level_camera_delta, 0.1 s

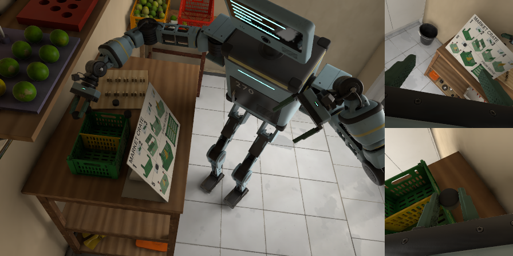R -396 977 845, -32 55 -77, -93 0 38, 33. L 372 701 617, -76 61 -25, -45 -21 87, 110. Base. Camera 1145, 8 77 63, 100 -10 0

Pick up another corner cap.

R500500501500500500468 L499500500500500500500 B502504529
